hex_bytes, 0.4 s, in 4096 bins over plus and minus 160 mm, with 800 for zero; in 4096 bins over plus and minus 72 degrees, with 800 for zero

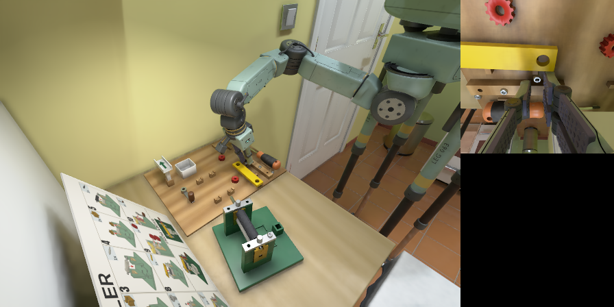R 52 490 591, 26 94 20, -63 0 78, 16. Base. Camera 532, -1 62 78, 100 1 0

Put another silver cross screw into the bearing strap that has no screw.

819807847800800800DDF800800800
